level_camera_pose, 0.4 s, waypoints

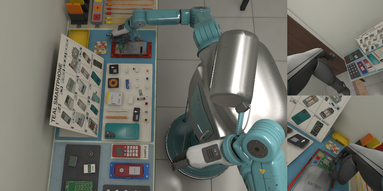R -173 1444 779, -2 99 -12, -99 0 16, 1, tips 18 35 107, 18 57 108, 7 44 65. L 111 813 99, 0 100 0, 97 0 24, 96, tips 15 12 123, 21 -106 124, 4 -106 125. Base. Camera 2296, -3 95 32, 100 4 0
R457861445498599488401500516001t500500500i500500500m500500500 L528703275500600500597500524096t500500500i500500500m500500500 B500500500

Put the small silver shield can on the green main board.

R457861445499599488401500514000t500504498i500497499
